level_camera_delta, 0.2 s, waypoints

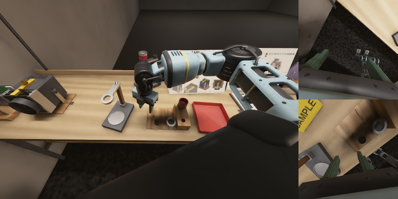R -18 417 309, 1 100 0, 86 -1 -52, 50. L -552 202 34, 0 100 0, 92 0 38, 110. Base. Head -22 48. Camera 1344, 0 75 66, 100 0 0

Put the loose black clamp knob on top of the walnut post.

R536536488500504500500 L500499500500500500500 B500500500 E500500
